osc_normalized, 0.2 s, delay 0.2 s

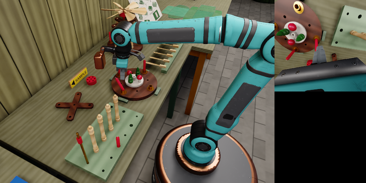R 469 193 146, 5 4 -100, -64 77 0, 0. Camera -76 694 742, 49 -54 -68, -75 -67 0

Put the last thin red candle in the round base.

[-0.218, 0.166, -0.022, 0.109, -0.119, -0.001, 0.49]
